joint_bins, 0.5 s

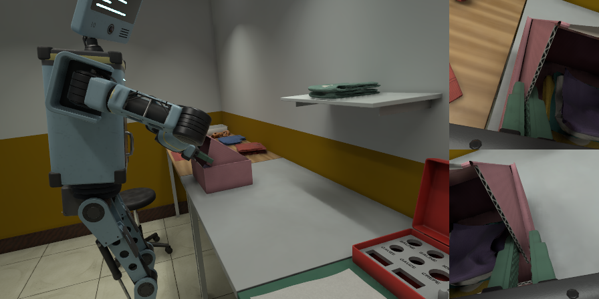R joints 74 27 -109 126 5 -96 111, 390 -79 147, 79 1 -61, -3 -100 -5, 14. L joints 59 50 -94 134 -4 -86 96, 391 186 151, 79 2 -61, 5 -100 4, 3. Torso joints 515. Base. Camera 148 -1209 466, 26 94 -24, 95 -29 -10

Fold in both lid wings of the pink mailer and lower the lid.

130 127 127 142 130 114 130 31 128 128 128 128 128 128 128 8 128 128 128 128
